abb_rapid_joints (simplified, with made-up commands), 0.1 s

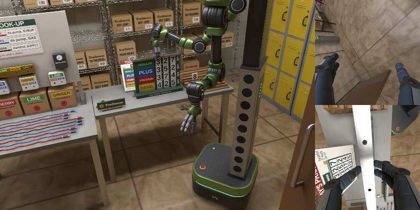R joints -18 34 82 -33 -94 -128, 668 -89 1068, -3 2 -100, -73 68 4, 26, tips 0 -22 145, 12 21 147, -12 21 146. L joints 90 -17 121 0 -107 -1, 86 563 919, 1 59 -81, -2 -81 -59, 126, tips 0 75 145, 12 -74 147, -12 -74 147. Torso joints 727. Base. Camera -397 1646 1760, 46 -74 -49, -86 -50 -6
T_ROB_R: MoveAbsJ [-17.8,34.2,81.6,-32.5,-94.1,-128.0], v10, fine, tool0;
T_ROB_R: g_MoveTo 25.7;
T_ROB_R: Set_thumb [0.0,-21.6,145.4];
T_ROB_R: Set_index [11.5,21.3,146.7];
T_ROB_R: Set_middle [-11.5,21.2,146.3];
T_ROB_L: MoveAbsJ [89.6,-17.2,120.6,0.2,-107.3,-0.8], v10, fine, tool0;
T_ROB_L: g_MoveTo 126.1;
T_ROB_L: Set_thumb [0.0,75.2,145.4];
T_ROB_L: Set_index [11.5,-74.1,146.5];
T_ROB_L: Set_middle [-11.5,-74.1,146.5];
Set_torso [727.0];
Set_base [0.0,0.0,0.0];

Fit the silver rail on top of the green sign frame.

T_ROB_R: MoveAbsJ [-17.8,34.4,81.9,-32.5,-94.5,-128.3], v20, fine, tool0;
T_ROB_R: g_MoveTo 32.4;
T_ROB_R: Set_thumb [0.0,-26.6,144.9];
T_ROB_R: Set_index [11.5,26.2,146.2];
T_ROB_R: Set_middle [-11.5,26.1,145.7];
Set_base [0.0,0.2,0.0];
